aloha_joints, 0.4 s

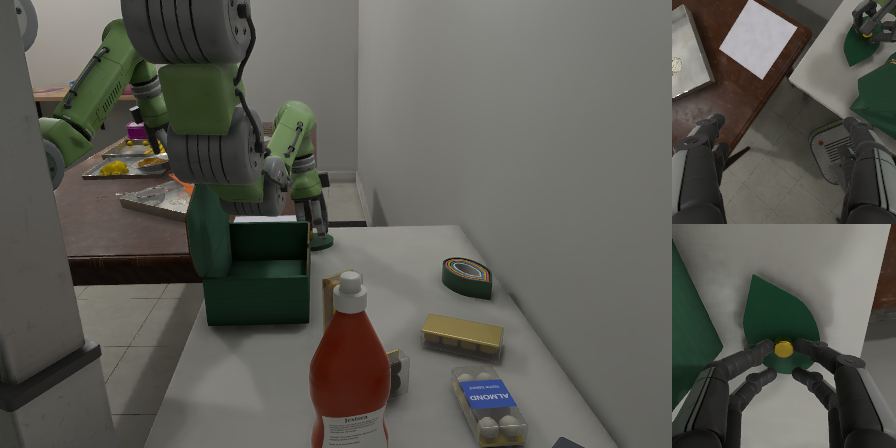R joints -19 16 27 62 121 133 125, 563 -75 31, 7 -16 -98, 92 39 0, 20, tips 18 -18 146, 18 18 146, -18 17 146, -18 -17 146. L joints -1 -47 86 93 58 -146 122, 430 196 208, 34 0 -94, -43 -89 -16, 126, tips 18 74 147, 18 -74 147, -18 -74 147, -18 74 147. Torso joints 784. Base. Camera -399 -627 473, 83 43 -36, 46 -89 -1
[-0.011, -0.819, 1.505, 1.619, 1.021, -2.555, 2.129, 1.00, 0.018, 0.074, 0.147, 0.018, -0.074, 0.147, -0.018, -0.074, 0.147, -0.018, 0.074, 0.147, -0.335, 0.284, 0.475, 1.087, 2.109, 2.316, 2.180, 0.16, 0.018, -0.018, 0.146, 0.018, 0.018, 0.146, -0.018, 0.017, 0.146, -0.018, -0.017, 0.146, 0.784, 0.000, 0.000, 0.000]

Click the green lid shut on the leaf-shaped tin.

[-0.011, -0.819, 1.505, 1.618, 1.021, -2.555, 2.129, 1.00, 0.018, 0.074, 0.147, 0.018, -0.074, 0.147, -0.018, -0.074, 0.147, -0.018, 0.074, 0.147, -0.334, 0.281, 0.478, 1.090, 2.109, 2.317, 2.178, 0.02, 0.018, -0.008, 0.143, 0.018, 0.004, 0.141, -0.018, 0.003, 0.141, -0.018, -0.003, 0.141, 0.784, 0.000, 0.000, 0.000]
